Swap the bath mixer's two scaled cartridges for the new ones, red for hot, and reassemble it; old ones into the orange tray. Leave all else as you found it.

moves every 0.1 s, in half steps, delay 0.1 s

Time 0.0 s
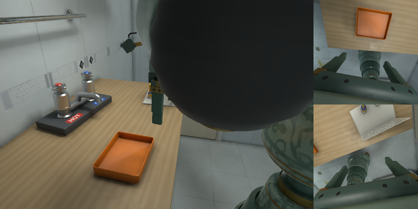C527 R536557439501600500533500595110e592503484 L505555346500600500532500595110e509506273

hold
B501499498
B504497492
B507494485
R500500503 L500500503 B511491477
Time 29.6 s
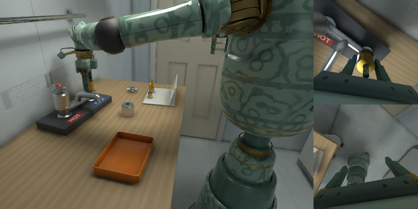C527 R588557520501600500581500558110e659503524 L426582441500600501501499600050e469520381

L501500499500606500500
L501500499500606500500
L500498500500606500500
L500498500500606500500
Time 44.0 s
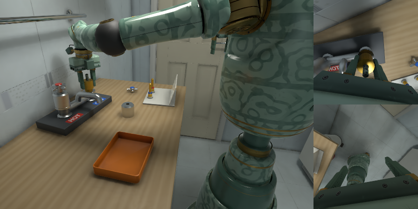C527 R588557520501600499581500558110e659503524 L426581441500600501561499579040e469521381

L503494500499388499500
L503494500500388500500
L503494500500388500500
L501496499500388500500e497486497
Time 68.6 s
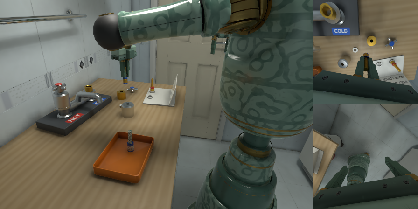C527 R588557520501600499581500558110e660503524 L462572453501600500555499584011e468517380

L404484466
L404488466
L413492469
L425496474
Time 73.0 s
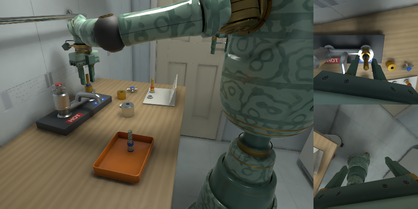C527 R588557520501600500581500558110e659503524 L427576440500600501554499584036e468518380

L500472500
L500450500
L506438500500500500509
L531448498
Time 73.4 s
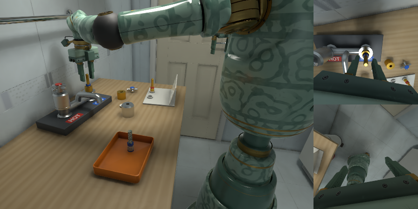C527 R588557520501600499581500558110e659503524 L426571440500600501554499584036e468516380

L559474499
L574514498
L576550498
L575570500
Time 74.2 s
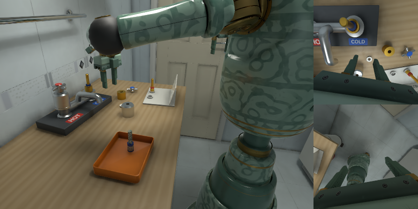C527 R588557520501600499581500558110e659503524 L453583440500600500554500584045e469521369

L545568500
L533554499
L520538499
L508524499
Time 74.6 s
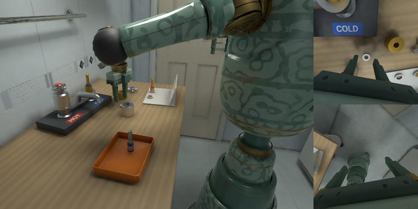C527 R588557520501600499581500558110e659503524 L462596440500600500554500584045e471526370

L504514498
L500506500
hold
hold
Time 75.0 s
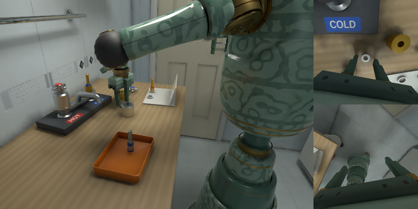C527 R588557520501600500581500558110e659503524 L462599440500600500554499584045e471527370

hold
L501512499
L501524499
L501522499
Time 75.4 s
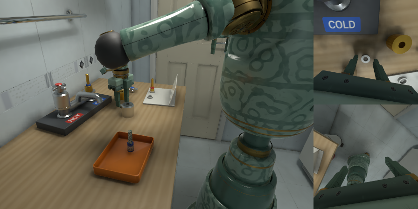C527 R588557520501600500581500558110e659503524 L462602440500600500554499584045e471528370

L500510500
L500502500
hold
L501500499500500500475
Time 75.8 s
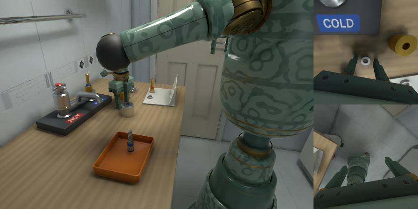C527 R588557520501600500581500558110e659503524 L462603440500600500554499584045e472529370

hold
hold
hold
L500498500
L500490500500500500493
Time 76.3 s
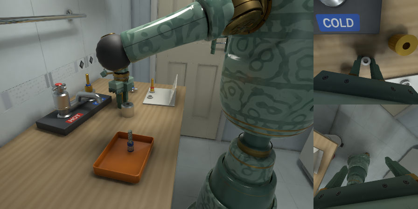C527 R588557520501600500581500558110e659503524 L462604440500600500554499584026e472529370

L500476500500500500504
L497454500
L494432500
L486412498500500500500
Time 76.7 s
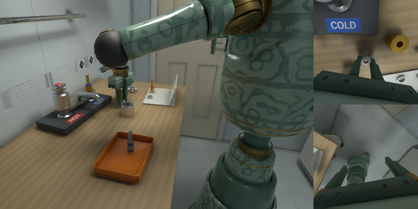C527 R588557520501600500581500558110e659503524 L462594440500600501554499584026e470525369

L474400499
L457398500
L441406501
L424422502
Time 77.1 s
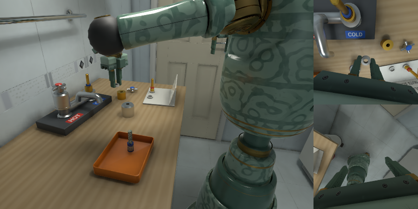C527 R588557520501600500581500558110e659503524 L455576440500600501555499584026e469519368

L414436501
L411456501
L415472500
L431488500
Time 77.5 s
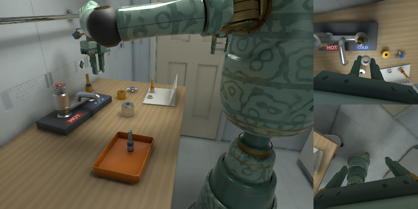C527 R588557520501600500581500558110e659503524 L437564441501600501555499584026e467514373

L449496500
L469502499
L483504498
L493504499
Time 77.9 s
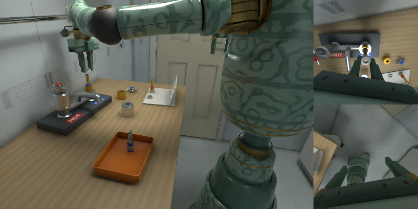C527 R588557520501600500581500558110e659503524 L427563440501600501555499584026e467513379

L497504500
hold
hold
hold
L501504499
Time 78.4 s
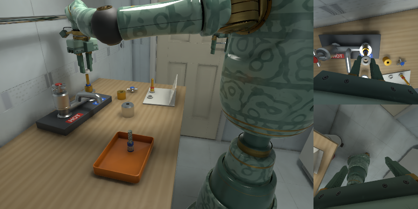C527 R588557520501600500581500558110e659503524 L426564441500600501555499584026e467514380

L501510499
L501514499
L501514499
L500512500
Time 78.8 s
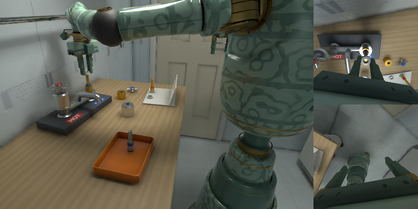C527 R588557520501600500581500558110e659503524 L427567440500600501555499584026e468515380

L500510500
L501506499
L501502499
hold
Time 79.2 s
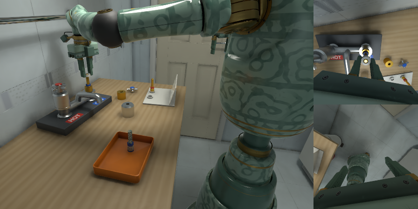C527 R588557520501600500581500558110e659503524 L427568440500600501555499584026e468516380

hold
L500516500
L500534500
L500540500
L501534499
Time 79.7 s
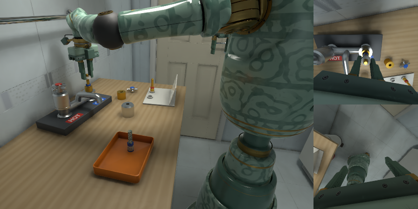C527 R588557520501600500581500558110e659503524 L427573441500600501555499584026e468518381

L501522499
L501514499
hold
hold
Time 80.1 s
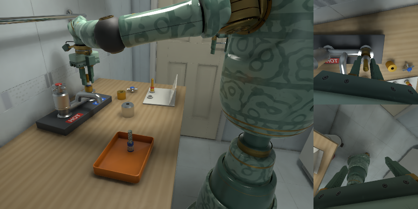C527 R588557520501600500581500558110e659503524 L427577440500600501554499584026e469519381

hold
L500502500500500500519
hold
hold
hold
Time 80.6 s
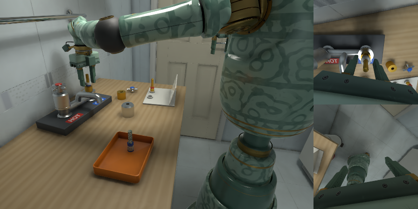C527 R588557520501600499581500558110e659503524 L426578440500600501554499584045e469520381

L501490499
L501478499
L500456500
L500436500
